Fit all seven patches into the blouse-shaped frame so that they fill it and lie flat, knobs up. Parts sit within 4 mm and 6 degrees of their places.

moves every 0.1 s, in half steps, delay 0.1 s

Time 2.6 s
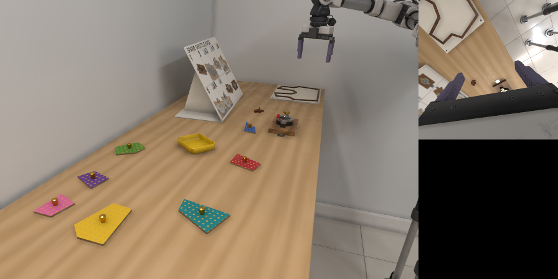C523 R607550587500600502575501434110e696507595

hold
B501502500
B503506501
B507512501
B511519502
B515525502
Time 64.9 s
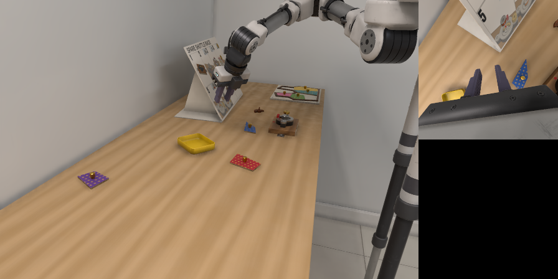C523 R511575521475587542586500551030e591497552

R409502386500488500500e375518441
R409502386498488501500e384518433
R411500387498488501500e390520423
R411500387500488500500e399518418
R410502385500488500500e402522407
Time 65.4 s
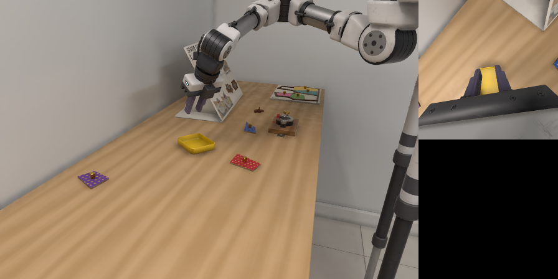C523 R488576491471588538580500560030e559501536

R410502385500488500500e414520403
R409502386501488502500e422522397
R409500386501488502500e430524392
R409502386499488503500e438522386
R409502386498488501500e447524381
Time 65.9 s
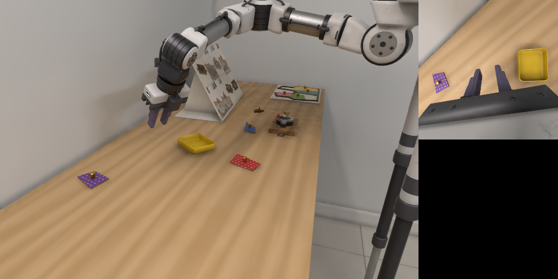C523 R464576461468588536574499567030e537507510

R407502387500488500500e455530370
R411504389501488502500e465528364
R423520403501488502500
R437532425499490503500
R461542457
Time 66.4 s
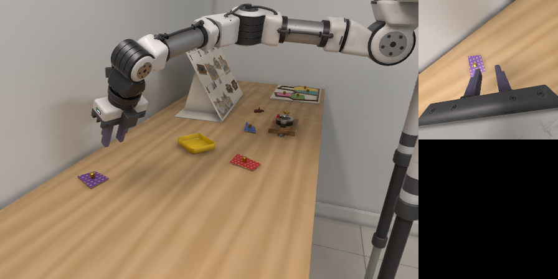C523 R442577432465588532567499575030e526514476

R479538482
R492524498501498502500
hold
R498500501
hold
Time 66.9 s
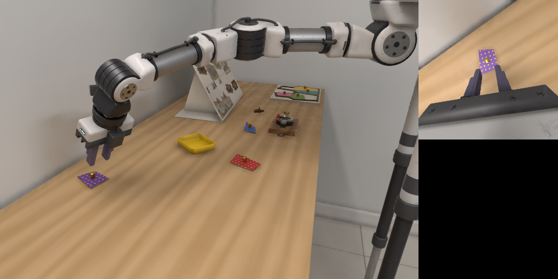C523 R436584425463588531564500576030e525521466

R496502502
R487520509
R475538516
R470550521
R474550519501500502500
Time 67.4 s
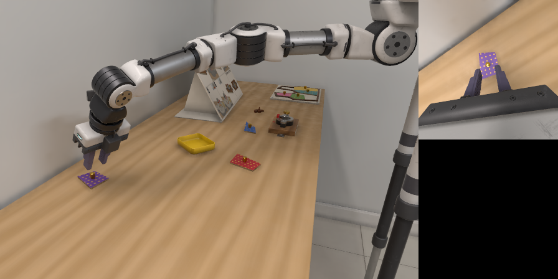C523 R432590428463588531565500576030e526526462

R483540514
R489528508
R494514506
hold
R500500500
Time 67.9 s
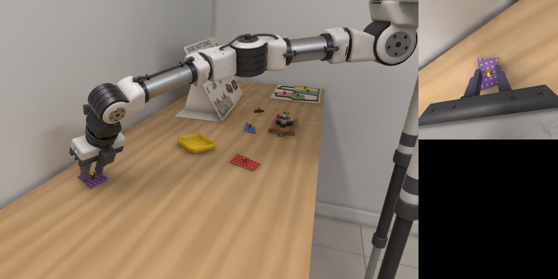C523 R429597431463587531565500576030e526530459

hold
R500500500500500500470
hold
hold
hold
hold
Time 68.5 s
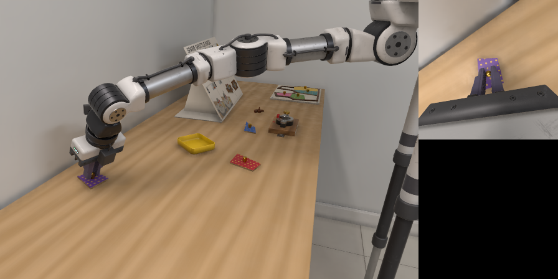C523 R429597431463587531565500576012e526530459

hold
R500496500
R500476500
R505450504e494466522
R520420516e494440560
R539406534498498501500e497428599
R562414551497496499500e507430626
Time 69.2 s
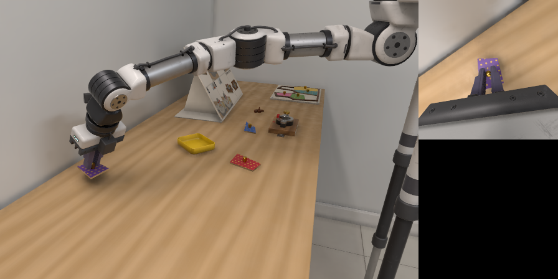C523 R431588431462587531564500577012e526523465

R577432563499494498500e521434632
R590460570499494498500e532446631
R595480574501494497500
R596490576499492498500
R597496575499492498500
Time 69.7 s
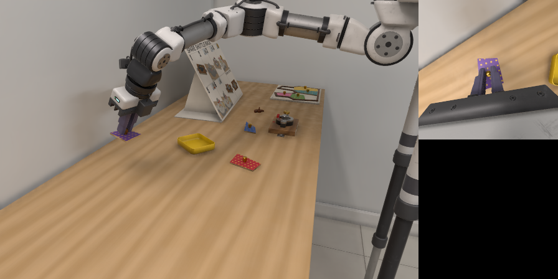C523 R451573447460587529560501580012e531508498

R598498576499494498500e561476604
R598498576499494498500e568472595
R597500575499492498500e575474592
R595500574500492500500
R585498565500494500500
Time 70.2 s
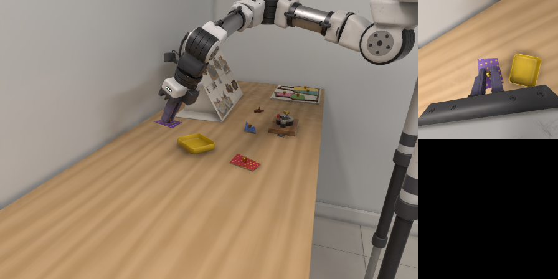C523 R476573467459587526555501584012e548501525

R572498557500496500500
R552500542499496498500
R536500528
R518500513
hold
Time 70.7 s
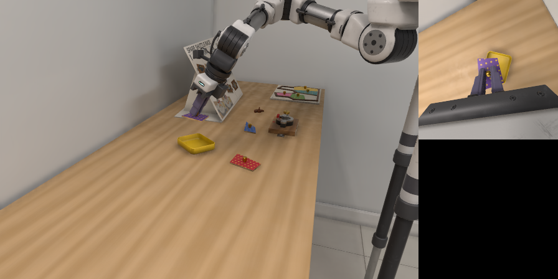C523 R493573480458587524551501586012e564499539

hold
hold
B500499500
B499496499
B498491498
B497487497
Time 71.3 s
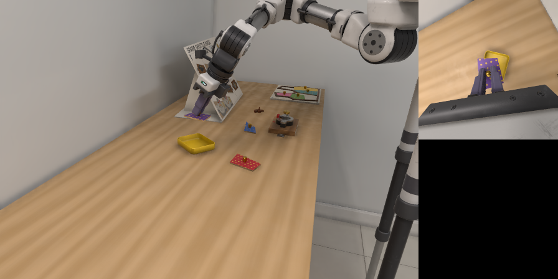C523 R494573481458588525551500586012e566499541

B496482496
B495478496
B495474495
B494471494
B493468493
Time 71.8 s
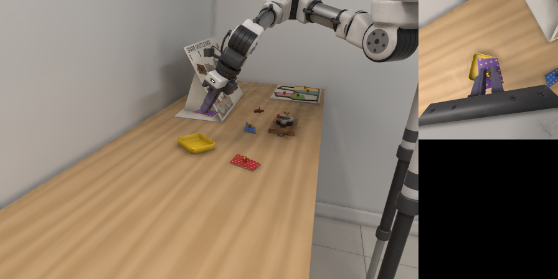C523 R502573492459587525553500585012e575499552

B492464492
B492461492
B491459491
B491458491
B490456491
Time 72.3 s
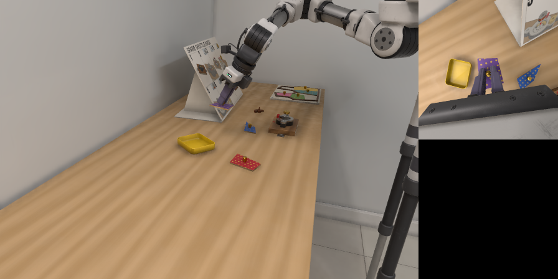C523 R516573513459588526555501583012e591499571

B490454491
B490453490
B490454490
B490454490
R500500500 B490455490
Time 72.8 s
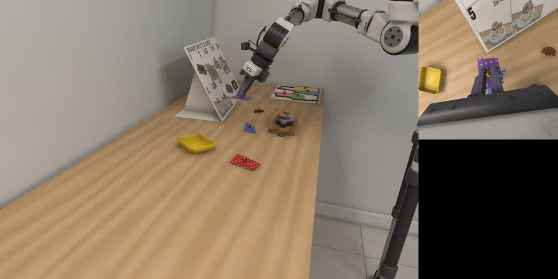C523 R532573535460587528558501582012e607499588

B490456491
B491458491
B491459492
B492462492
B492465493
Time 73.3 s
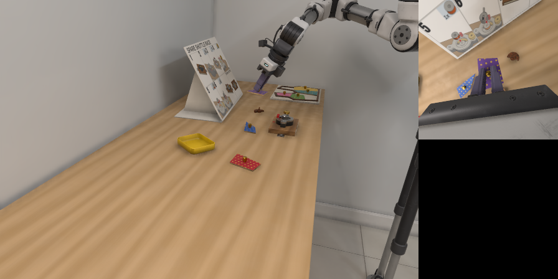C523 R549573557461587529560501580012e626499608

B493468493
B494471494
B495475494
B496479495
B496484496
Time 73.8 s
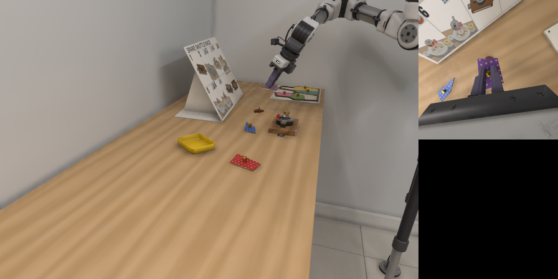C523 R563573573462587530562501578012e641499622

B497488498
B498493499
hold
hold
hold
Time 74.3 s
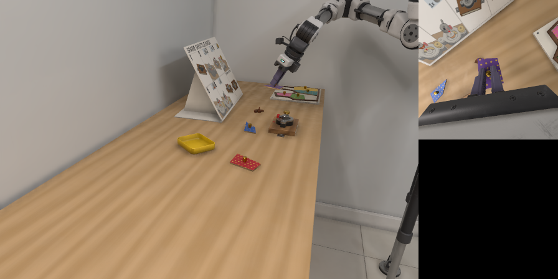C523 R567573578462587530563501578012e646499627

R510498522500498500500
R519498549500496500500
R532498580500494500500
R540498603500492500500e610492536
R546498618500490500500e626490532
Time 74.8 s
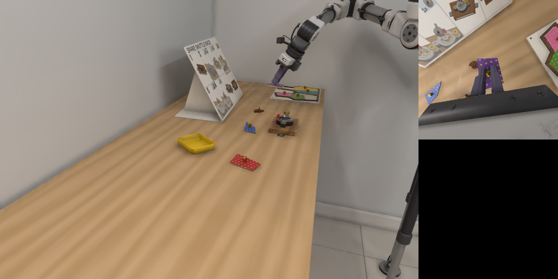C523 R572573590461588529560500580012e662498633

R549500619500490500500e629494524
R548500617501490502500e621498514
R546500618501490502500
R547500620500490500500
R547502620500490500500
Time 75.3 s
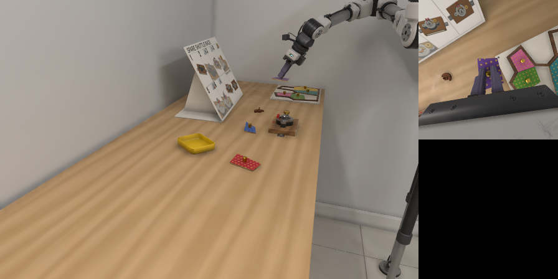C523 R584573620459587526553500585012e692498636

R546500618500490500500
R546502618500490500500e573506488
R546502618500492500500e562510489
R548506617501492502500e552520490
R544526610501490502500e541536496
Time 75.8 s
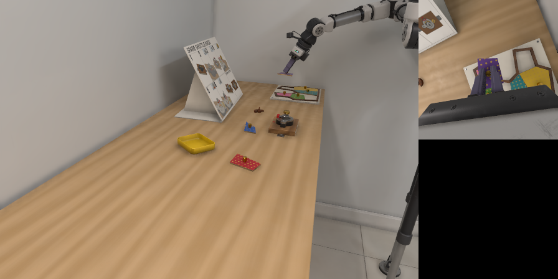C523 R595573648457588522546500589012e708500634

R540550599500490500500e528550501
R526568570500494500500e512554505
R516574542e503548505
R506562515e496532505
R502542504
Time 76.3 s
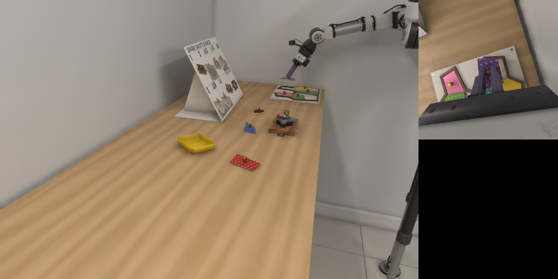C523 R604585670455587519541501591012e714511634

R500522500
hold
R500500500500498500500
hold
hold
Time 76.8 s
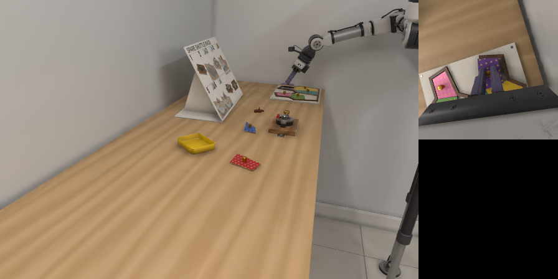C523 R604591671455587520540500591012e713514635

R502510508
R503518514
R504520512
R500512504
R501508502
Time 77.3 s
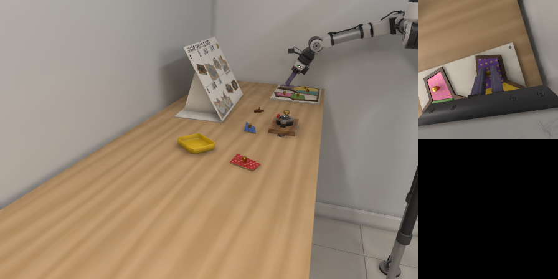C523 R605594673455587519540500592012e713517635

R500510500
R500512500
R499510498
hold
hold
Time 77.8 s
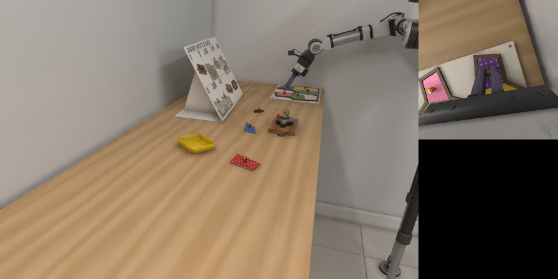C523 R605596673455587520540500592012e713518635

R500504500
hold
R500504500500500500518
hold
hold
hold
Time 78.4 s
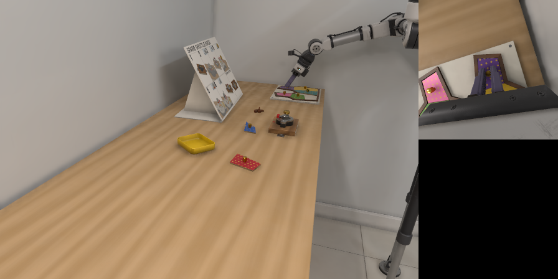C523 R605596673455587520540500592013e713518635

hold
hold
R500494500
R500474500
R497448495
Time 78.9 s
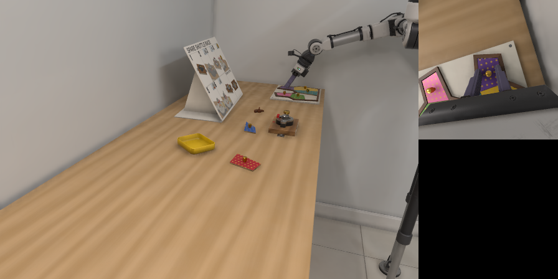C523 R605595673455587520540500592030e713517635

R490422469500496500500e504450495
R480412438499490498500e503440494
R469430410499486498500e495448496
R462462388499484498500e482468501
R458486377498482501500e477478503
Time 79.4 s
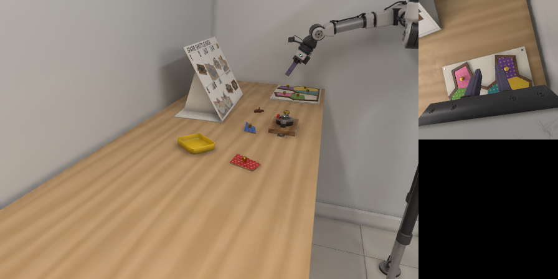C523 R599578655454588516532500595030e712506634

R457494375500482500500e465486507
R458498372499482498500e453490510
R457500373499482498500e449492511
R457500375498480501500e444496510
R459500374500480500500e432498509
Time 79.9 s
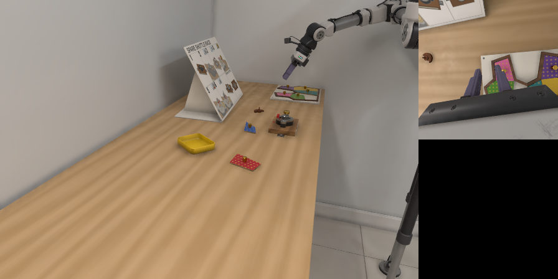C523 R588577623453588508516500599030e701503636

R459500374499482498500e422498508
R459500374499482498500
R457500375500482500500
R457500375500482500500
R459500374500480500500
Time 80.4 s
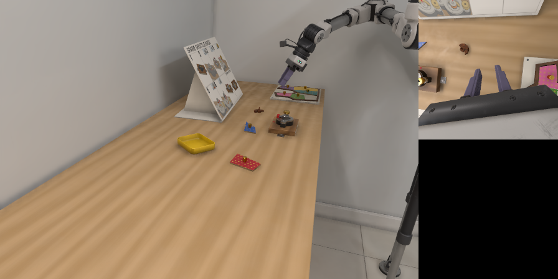C523 R577578590453588500500500600030e678504637

R459500374499480498500e390504482
R459500374499482498500e385504473
R457500375500482500500e386504466
R459500374500482500500e389508458
R458500377500482500500e390510448
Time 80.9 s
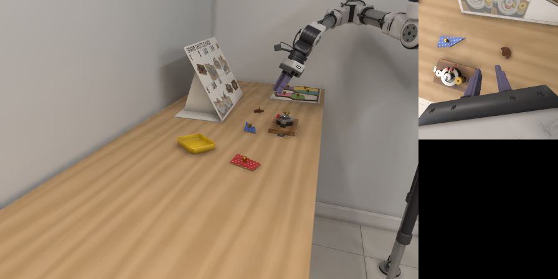C523 R566578558454588492483500599030e649505629

R458500377500482500500e392514440
R458500377500482500500e399510434
R459502374499482498500e404508427
R459502374499482498500e409510420
R460500376500480500500e416514416
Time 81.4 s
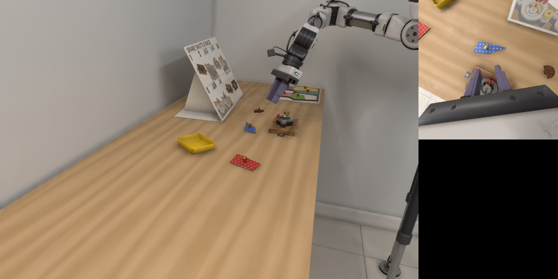C523 R556578528457589486469500595030e627507616

R458500377500480500500e423512408
R458502377500482500500e430512404
R458502377500482500500e436514398
R458500377500482500500e444514396
R460502376500482500500e451518392
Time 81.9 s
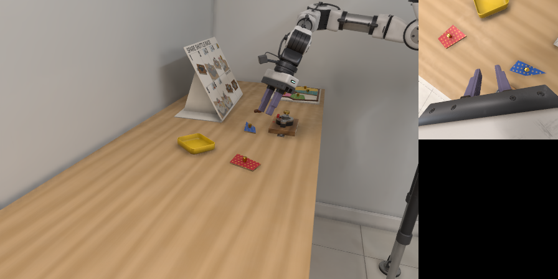C523 R545578496460589479454500589030e607510591

R458502377500482500500e458520389
R458502380500482500500e467522388
R463514395498484501500e476526401
R470524416499486503500
R480530450499492503500
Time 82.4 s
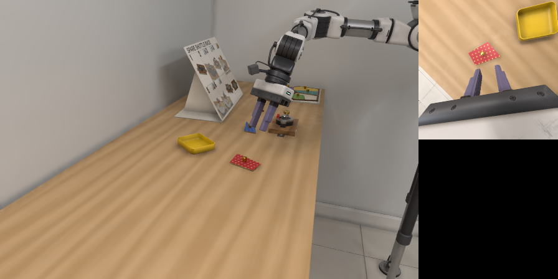C523 R535579466465590473441501581030e597516563

R491534475
R496522493
R497508499500500500500
hold
hold
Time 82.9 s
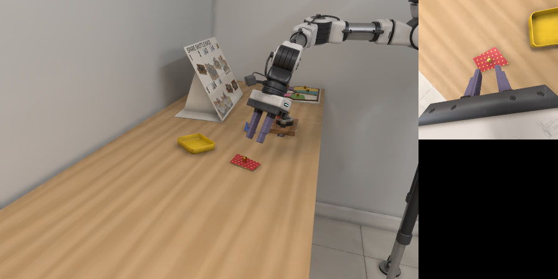C523 R533584460465589472439500579030e596521555

R488522495
R475542488499498503500
R473556483
R474550485e501526468
R482542487
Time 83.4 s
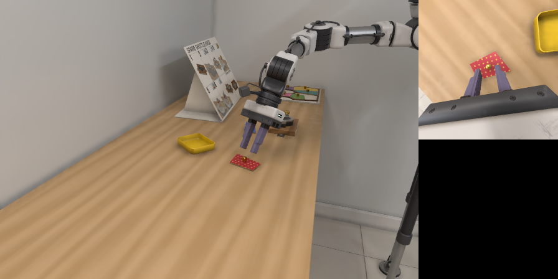C523 R528593458464589472438500578030e596525551

R488528491
R495516496
hold
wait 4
R499498498
hold
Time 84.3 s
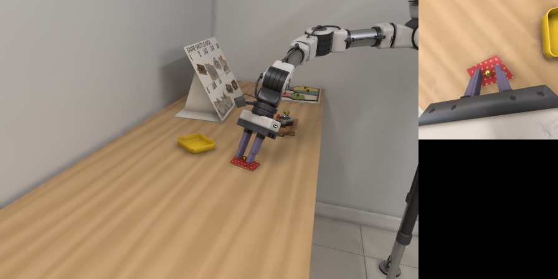C523 R526598456464589472438500579030e596529547

hold
hold
R500500500500500500470
hold
hold
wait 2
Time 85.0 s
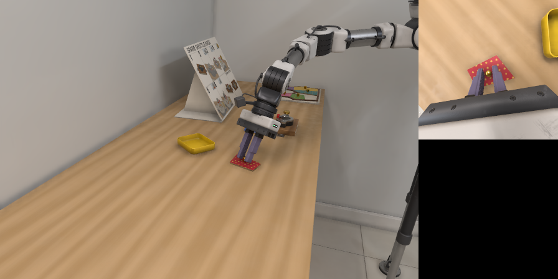C523 R526597456464589472438500579012e596529546

hold
R499486503
R500462504
R504434520500504500500
R512414548500508500500e498444556
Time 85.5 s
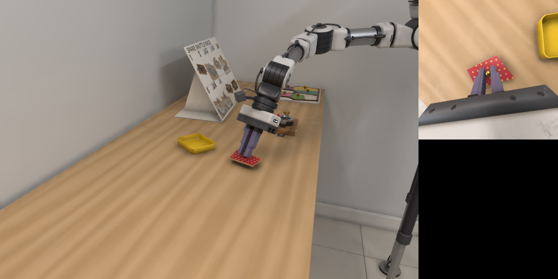C523 R526593457464589472438500579012e596527547

R518414579500512500500e504438584
R526436602499516498500e513450604
R532466617501520497500e522468613
R535484624500520500500e531474615
R540496624500520500500e538478612
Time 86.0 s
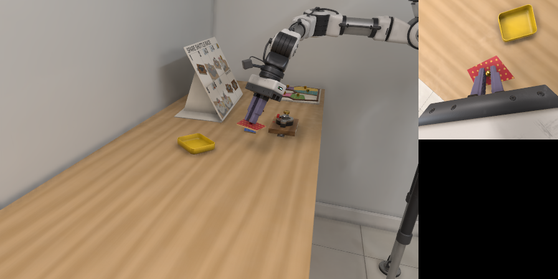C523 R533577483460589477451500587012e600514575

R543500625501520497500e545480608
R546500623501522497500e550482600
R548502622500522500500e558484598
R550500623500520500500e564484593
R550500623499520498500e572482591
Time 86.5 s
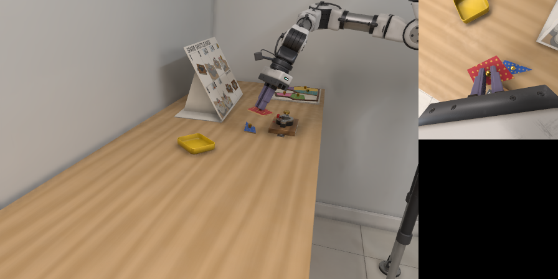C523 R545577515456589485467500595012e614509602

R554500621499520498500
R555500618502520499500
R558500616502522499500
R560500615500522500500e597484570
R563500616500520500500e606482565
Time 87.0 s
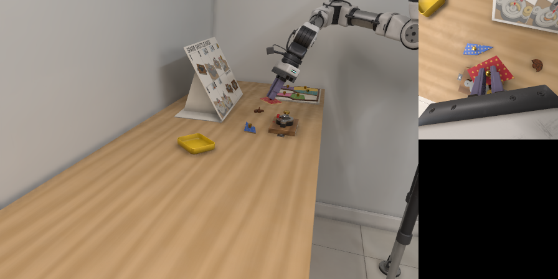C523 R559577543455589492484500599012e631506619

R565500615499520498500e611484558
R565500612499520498500
R567500611500520500500
R571500610502520499500
R571500607502522499500
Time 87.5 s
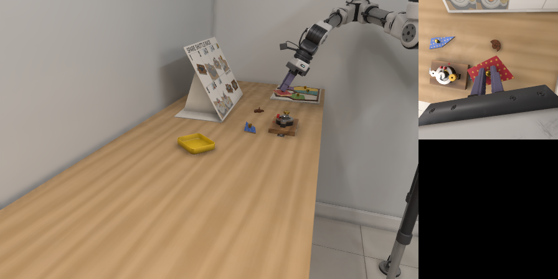C523 R578577575454589501503500600012e667503635

R573498606500522500500e629482512
R575500605500520500500
R578500603500520500500
R580500602500520500500
R582500601500520500500
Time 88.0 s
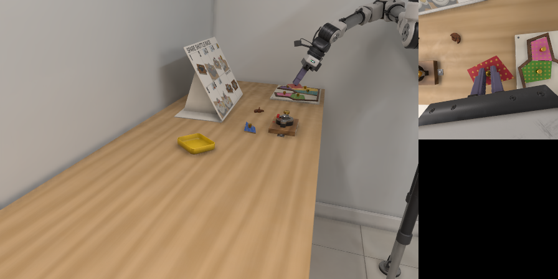C523 R598577602455589510521500598012e702500635

R584500600501520497500
R584510596500520500500
R583526590500520500500e596502459
R569546574500516500500
R545562549502510499500
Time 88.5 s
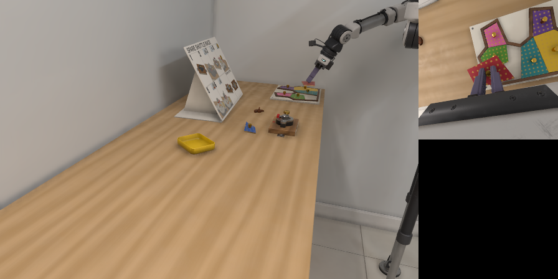C523 R618580624457589516537500593012e725499628

R522564524500506500500
R507552510
R501532502
R499514498
hold
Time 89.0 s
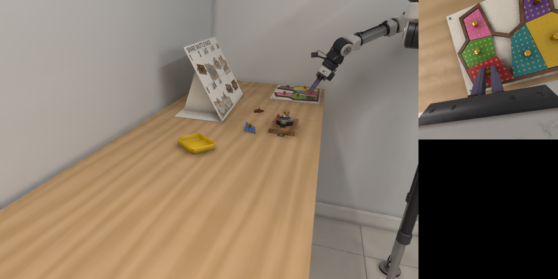C523 R622593629458589518540500592012e730507627

hold
R501504497
R503510496
R501512497
R500510500
R500510500
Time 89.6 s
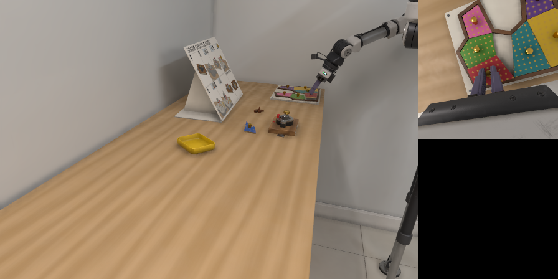C523 R623595628458589518540500592012e730509627

R500510500
R500510500
R500510500
hold
hold
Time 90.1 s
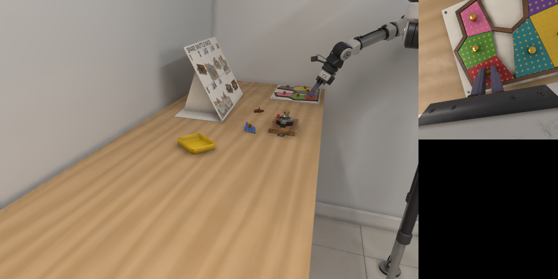C523 R623597628458589518540500592012e730511628

hold
hold
R500502500500500500518
hold
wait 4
R500496500
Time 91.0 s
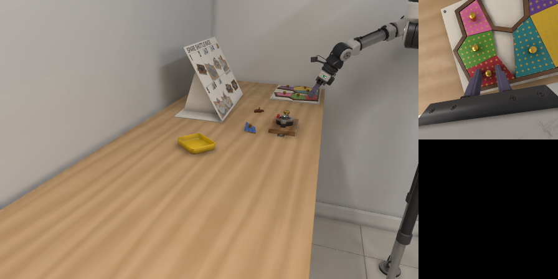C523 R623598628458589518540500592030e730512628

R500474500
R497446495500498500500
R479420475500490500500
R460412451500484500500
R441434425499476498500
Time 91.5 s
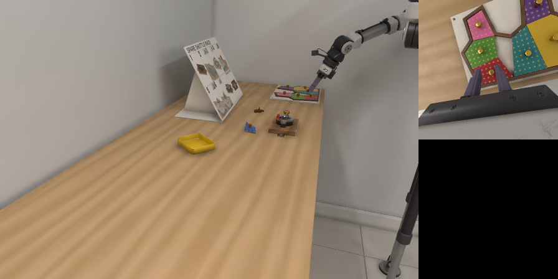C523 R621588626457589517538500593030e729503627

R428462409499472498500
R421486400499468498500
R420496398500468500500
R419500396500468500500
R419500396499468498500
